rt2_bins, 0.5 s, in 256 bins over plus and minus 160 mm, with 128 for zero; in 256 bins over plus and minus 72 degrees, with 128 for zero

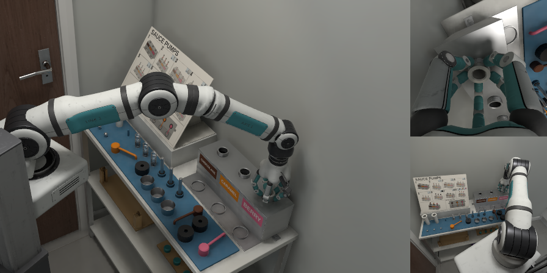R 562 -510 148, 1 1 -100, 9 100 1, 38, tips 0 -26 146, 26 -8 146, 16 22 146, -16 22 146, -25 -9 146. Base. Camera -564 -907 1330, 66 39 -64, 57 -82 9

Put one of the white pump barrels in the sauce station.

0 128 139 155 128 128 128 171 128 121 128 135 125 128 132 133 128 125 133 128 121 126 128 128 128 128
